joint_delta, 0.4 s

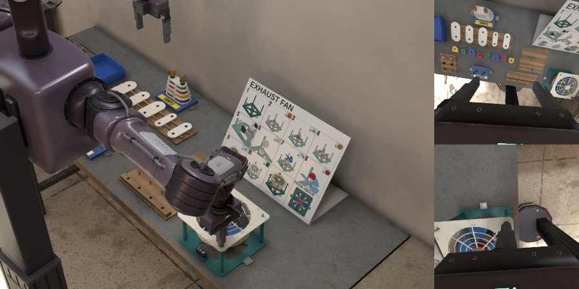R joints 78 100 -113 124 -58 -18 23, 251 -402 143, 0 0 -100, -100 7 0, 0. L joints 135 19 -124 90 -75 42 153, 511 115 466, 0 0 -100, 0 -100 0, 110. Torso joints 923. Base. Camera -576 -1173 1452, 55 52 -65, 68 -73 -1

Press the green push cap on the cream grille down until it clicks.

R501511509510492503501500 L503504502506499499502500 B500500500
